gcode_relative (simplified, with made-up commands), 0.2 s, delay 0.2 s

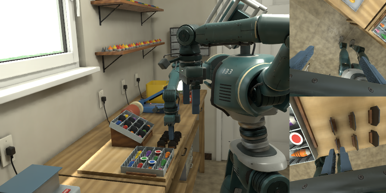R 291 -246 80, -1 0 -100, -36 -93 0, 12. L 314 274 375, 0 0 -100, 0 -100 0, 110. Base. Camera 517 1134 603, -7 -97 -22, -100 8 -5

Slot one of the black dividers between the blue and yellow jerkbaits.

T1 G91 G1 X-1.3 Y-0.2 Z-10.8 A0.0 B-0.1 C-0.5 S12.1
